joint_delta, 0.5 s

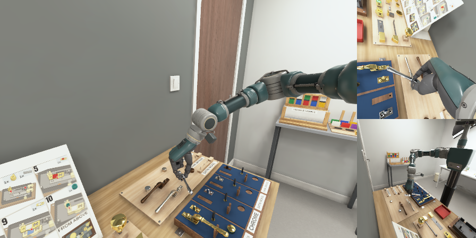R joints 80 54 -104 101 74 -39 13, 528 -145 103, -11 -5 -99, 75 65 -12, 0, tips 15 36 124, 17 57 126, 7 45 63, -10 43 56, -22 42 51. Torso joints 836. Base. Camera 302 313 484, 45 -84 -30, -88 -48 1

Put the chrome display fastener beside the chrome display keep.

R494540500543696447189499t502516494i502484494m500500500r499500500l500500501 B500500500
